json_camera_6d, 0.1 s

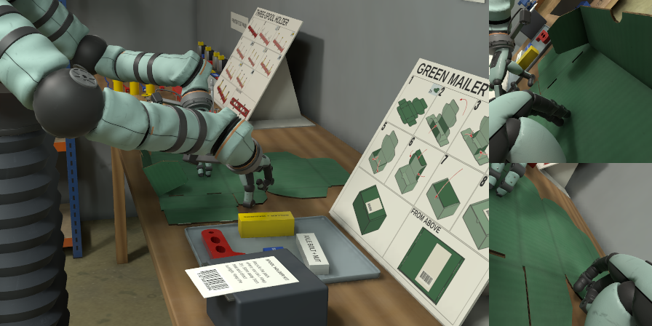R 26 64 1325, 11 87 47, 48 -47 74, 30, tips 10 9 91, 14 68 91, 5 36 62. L -95 5 1491, 1 96 27, -27 -25 93, 81, tips 13 9 103, 18 -89 104, 3 -89 105. Base. Camera 446, 0 -96 -29
{"right": {"position": [0.026, 0.064, 1.325], "rotation": [-0.869, -0.144, 0.474, 0.482, -0.465, 0.743], "gripper": 0.030, "thumb": [0.010, 0.009, 0.091], "index": [0.014, 0.068, 0.091], "middle": [0.005, 0.036, 0.062]}, "left": {"position": [-0.095, 0.005, 1.491], "rotation": [-0.961, 0.087, -0.261, -0.275, -0.255, 0.927], "gripper": 0.081, "thumb": [0.013, 0.009, 0.103], "index": [0.018, -0.089, 0.104], "middle": [0.003, -0.089, 0.105]}, "base": [0.000, 0.000, 0.000]}

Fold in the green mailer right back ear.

{"right": {"position": [0.026, 0.061, 1.329], "rotation": [-0.869, -0.144, 0.474, 0.462, -0.583, 0.668], "gripper": 0.028, "thumb": [0.014, 0.012, 0.091], "index": [0.014, 0.068, 0.091], "middle": [0.005, 0.036, 0.062]}, "left": {"position": [-0.096, 0.017, 1.494], "rotation": [-0.963, 0.074, -0.260, -0.270, -0.292, 0.918], "gripper": 0.081, "thumb": [0.013, 0.006, 0.103], "index": [0.018, -0.089, 0.104], "middle": [0.004, -0.093, 0.106]}, "base": [0.000, 0.000, 0.001]}
